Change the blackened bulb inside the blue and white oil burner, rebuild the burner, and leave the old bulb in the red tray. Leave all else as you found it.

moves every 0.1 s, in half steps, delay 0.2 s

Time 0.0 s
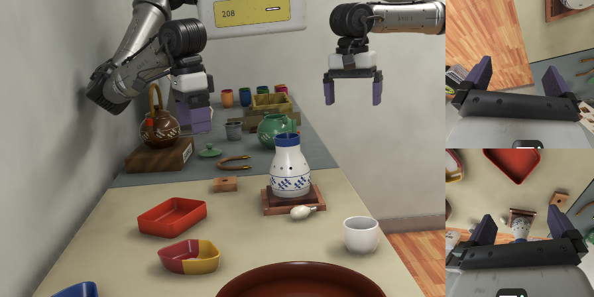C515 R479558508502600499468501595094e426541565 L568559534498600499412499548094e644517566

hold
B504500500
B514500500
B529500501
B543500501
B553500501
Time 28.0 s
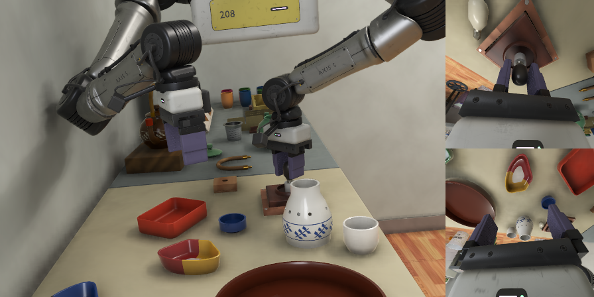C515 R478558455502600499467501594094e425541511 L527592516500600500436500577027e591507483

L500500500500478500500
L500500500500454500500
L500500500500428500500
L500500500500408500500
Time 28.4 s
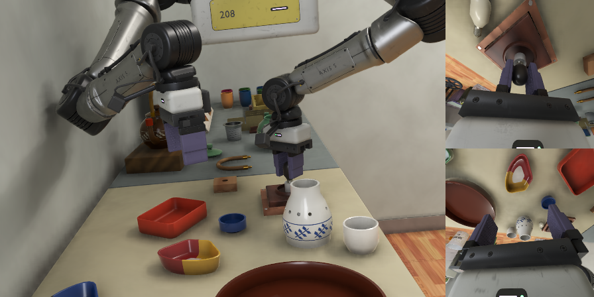C515 R478558455502600499467501594094e425541511 L527592516500600500428500569025e592508483

L499500502502398501500
L499500502502394501500
L500500500500394500500
L500500500500394500500
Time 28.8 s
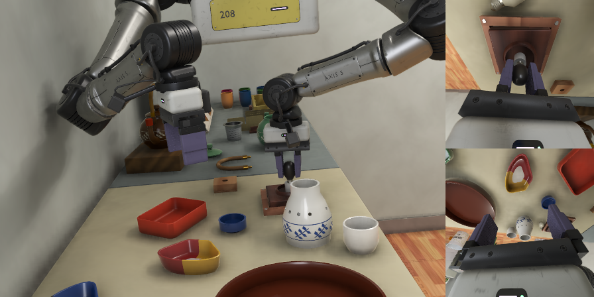C515 R478558455502600499467501594094e425541511 L527592516500600500400500509025e598517488

L500500500500396500500
L500500500500396500500e518542531
L500500500500394500500
L500500500500394500500
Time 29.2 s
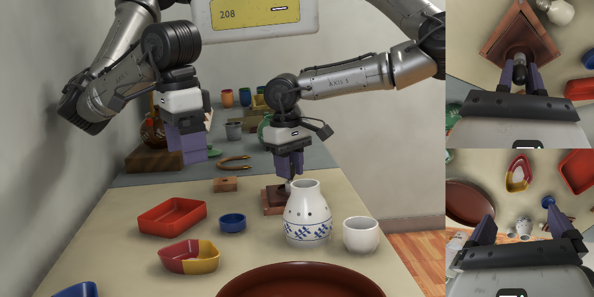C515 R478558455502600499467501594094e425541511 L527592516500600500422500437025e604528495

L499500502500394500500
L499500502500396500500
L500500500500396500500
L500500500500396500500
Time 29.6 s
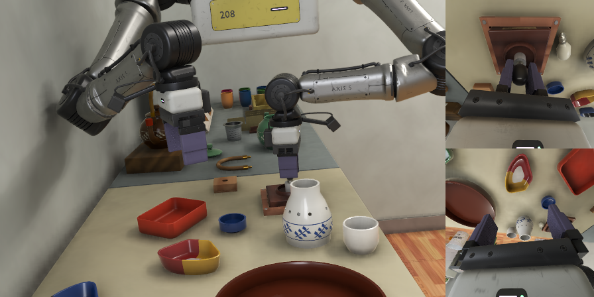C515 R478558455502600499467501594094e425541511 L527592516500600500489500401025e607537503

L500500500500394500500
L499500502500394500500e500538545
L499500502500394500500
L500500500500396500500
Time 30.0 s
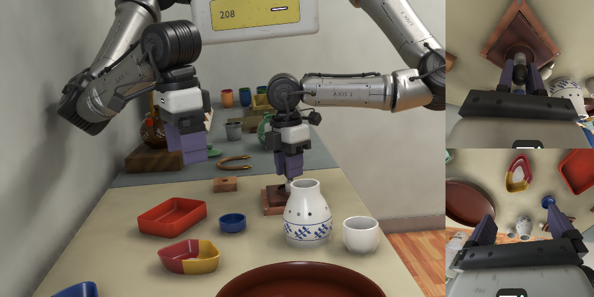C515 R478558455502600499467501594094e425541511 L527592516500600500561500421025e609547513

L499500502500396500500
L499500502500396500500
L499500502500396500500e486538555
L499500502500394500500
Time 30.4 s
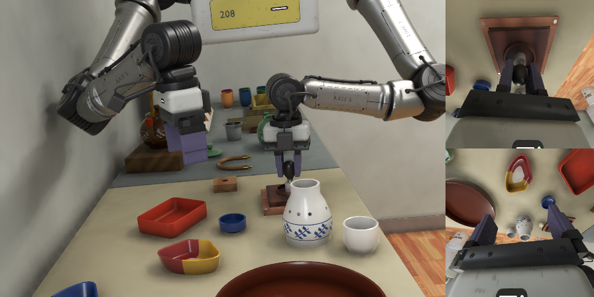C515 R478558455502600499467501594094e425541511 L527591516500600500599500486025e608556524

L499500502500396500500
L499500502500396500500e474534561
L497500501500396500500
L498500499500394500500
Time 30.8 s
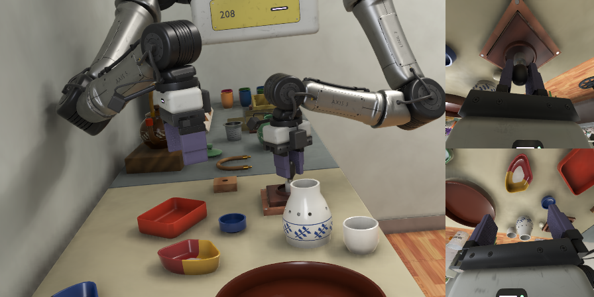C515 R478558455502600499467501594094e425541511 L527591516500600500581500559025e604564537

L497500501500394500500e460528567
L499500502500400500500
L499500502500418500500
L499500502500440500500e477508529
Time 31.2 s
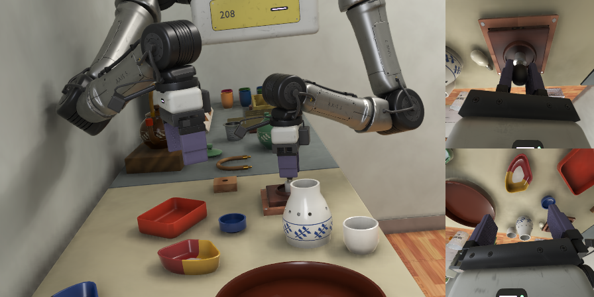C515 R478558455502600499467501594094e425541511 L527591516500600500526500597025e597570550

L498500499500468500500
hold
L500500500500498500500
hold
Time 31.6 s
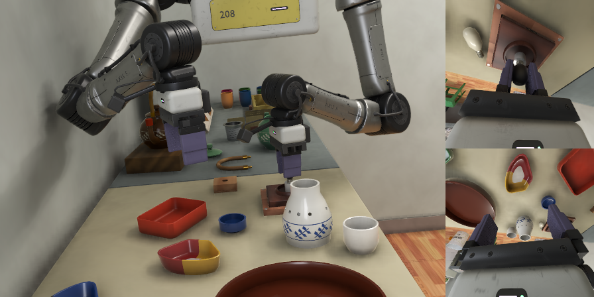C515 R478558455502600499467501594094e425541511 L527591516500600500481500598025e592573558

hold
L500500500500502500510
hold
hold
hold
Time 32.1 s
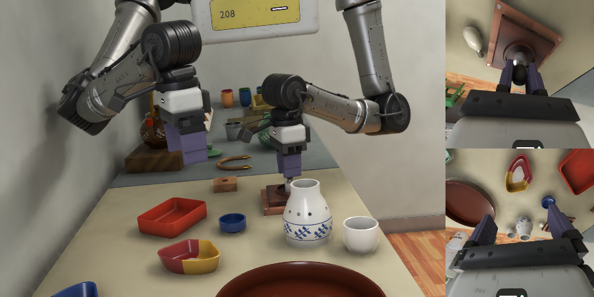C515 R478558455502600499467501594094e425541511 L527591516500600500480500598025e592573558

hold
hold
L498500499500502500500
L498500499500520500500
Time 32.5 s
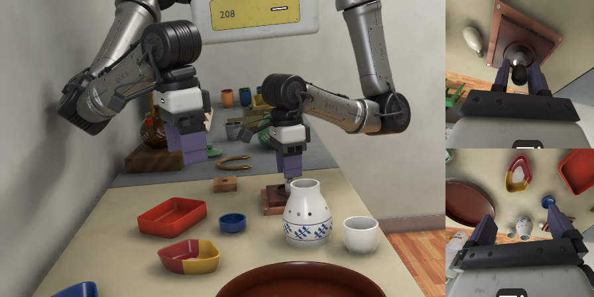C515 R478558455502600499467501594094e425541511 L527591516500600500480500598035e592573558

L500500500500544500500e522490466
L502500501500572500500
L503498499500594500500
L500498500500604500500e540470429
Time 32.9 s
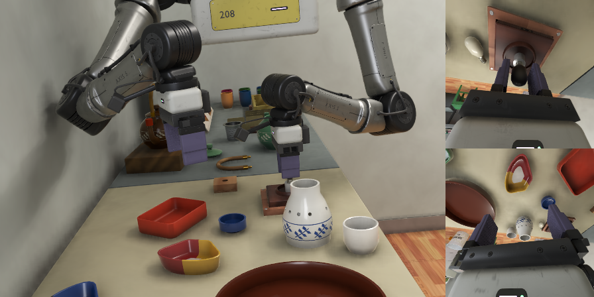C515 R478558455502600499467501594094e425541511 L527591516500600500502500600035e594572555

L500500500502604501500
L501500498502604501500
L500500500500604500500e524464434
L500500500500604500500
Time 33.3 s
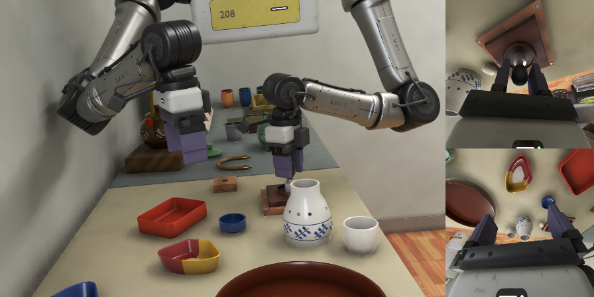C515 R478558455502600499467501594094e425541511 L527591516500600500570500571035e602566541

L500500500502604501500
L500500500502604501500
L500500500500606500500e510458440
L498500499500606500500
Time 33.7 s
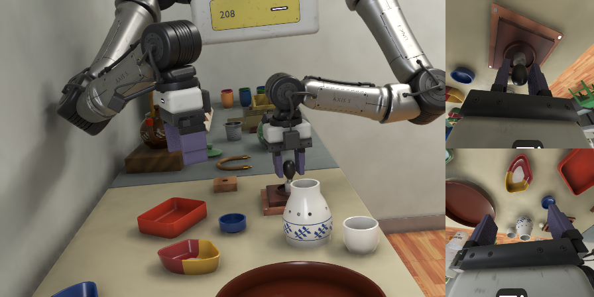C515 R478558455502600499467501594094e425541511 L527591516500600500600500503035e607558528

L501500498500604500500
L500500500500604500500
L499500502500606500500
L498498499500606500500e495452448
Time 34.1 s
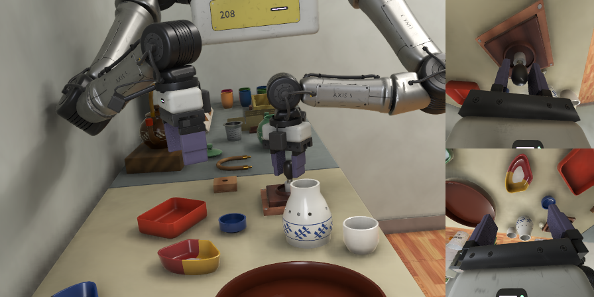C515 R478558455502600499467501594094e425541511 L527591516500600500574500432035e609550516

L500498500502606501500
L501498498503604499500
L500500500500604500500
L500500500500604500500
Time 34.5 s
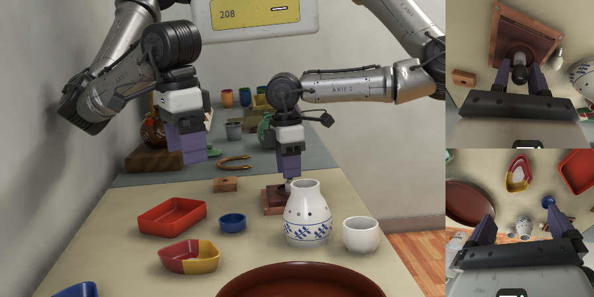C515 R478558455502600499467501594094e425541511 L527591516500600500505500400035e608540506

L500500500500606500500
L500500500500606500500e479448458
L500500500500604500500
L500498500500604500500
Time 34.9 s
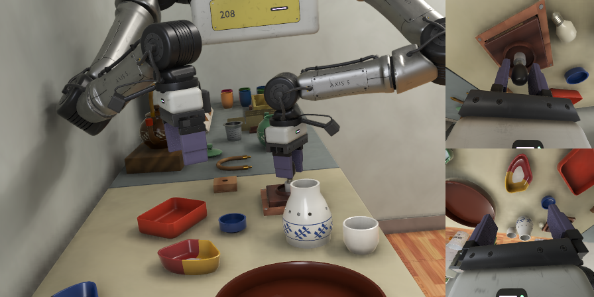C515 R478558455502600499467501594094e425541511 L527591516500600500434500425035e605531497

L500500500500606500500
L500500500500606500500
L500500500500604500500
L500498500502604501500
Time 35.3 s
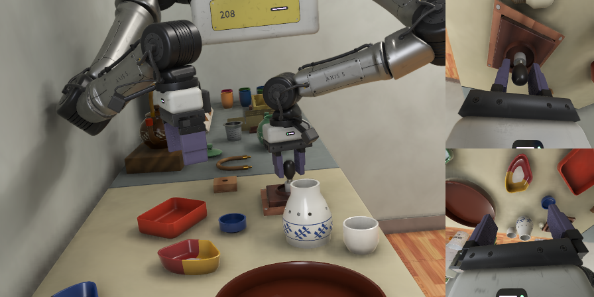C515 R478558455502600499467501594094e425541511 L527591516500600500400500492035e600520489

L500498500503602499500
L500500500500584500500
L500500500500560500500
L500500500500532500500
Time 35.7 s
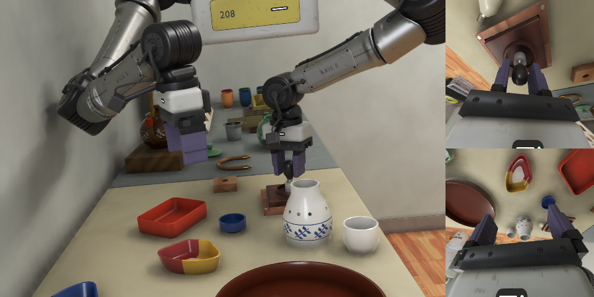C515 R478558455502600499467501594094e425541511 L527591516500600500421500562035e593509484

L500500500500512500500
hold
L500500500500498500487
hold
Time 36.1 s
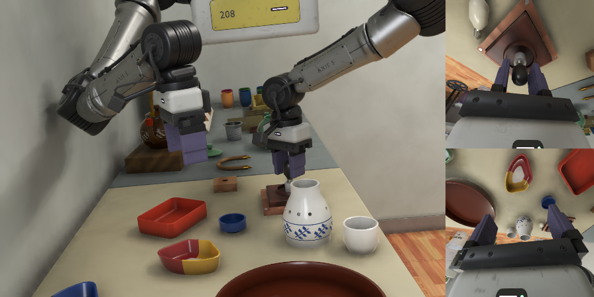C515 R478558455502600499467501594094e425541511 L527591516500600500436500577035e590505482

L500500500500500500500
hold
hold
hold
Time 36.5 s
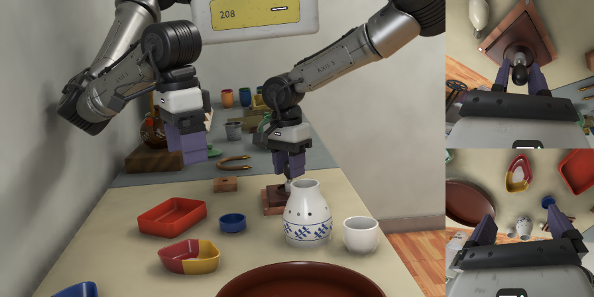C515 R478558455502600499467501594094e425541511 L527591516500600500436500577030e590505482

L500500500500496500500
L500500500500478500500
L500500500500456500500
L500500500500428500500
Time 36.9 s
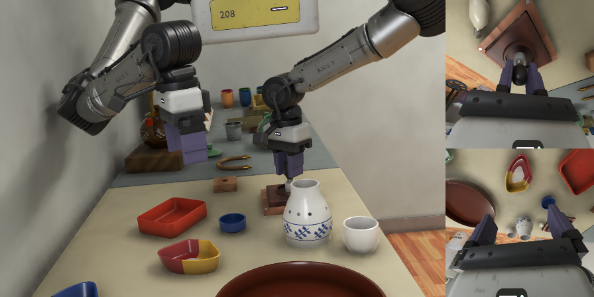C515 R478558455502600499467501594094e425541511 L527591516500600500434500575026e590505482

L500500500500406500500
L499500502500398500500
L499500502500396500500
L500500500500394500500
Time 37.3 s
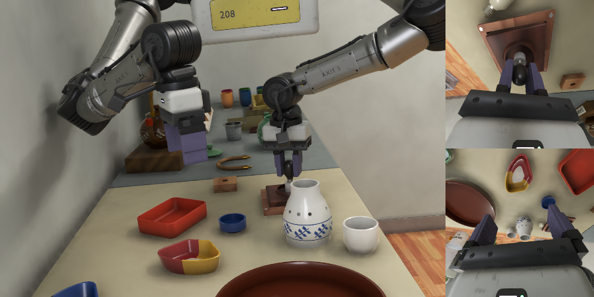C515 R478558455502600499467501594094e425541511 L527591516500600500404500528026e595513485

L500500500500394500500
L500500500500394500500
L499500502500394500500
L500500500500396500500
